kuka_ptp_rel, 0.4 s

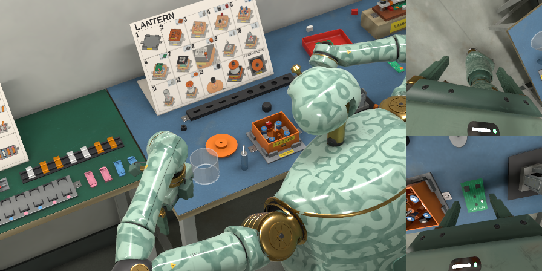R joints 101 76 -89 128 -127 107 36, 414 -332 54, 0 0 -100, -33 -95 0, 68. L joints 150 74 -105 135 164 -126 126, 350 299 217, 0 0 -100, 32 -95 0, 110. Torso joints 203. Base. Camera -481 890 1471, 54 -46 -71, -69 -72 -7

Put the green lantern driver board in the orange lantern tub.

R: PTP_REL {A1 -1.99, A2 -0.31, A3 -0.65, A4 -0.22, A5 -0.82, A6 -2.41, A7 1.36}
